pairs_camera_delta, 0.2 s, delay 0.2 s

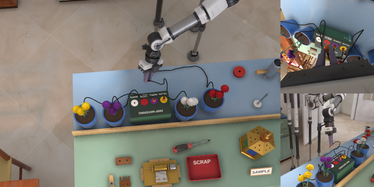R 35 -69 1620, -15 72 68, 79 -33 52, 13. Camera 1702, 1 -36 -93

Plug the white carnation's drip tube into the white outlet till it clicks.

position x=-27 y=+36 z=-33 rotation rx=-17.3 ry=+21.8 rz=+11.0 grip=-13
